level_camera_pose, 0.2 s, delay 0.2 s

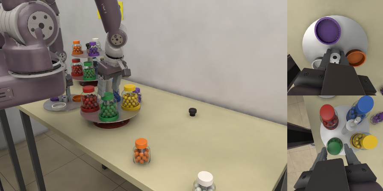R -141 322 851, -24 94 24, 68 -1 73, 57. L -408 471 1119, 0 100 1, 88 0 48, 30. Base. Camera 493, -1 38 93, 100 2 0
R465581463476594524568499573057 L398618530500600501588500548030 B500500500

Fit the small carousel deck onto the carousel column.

R478576467482594528583499556057 L399604529500600501589499545000
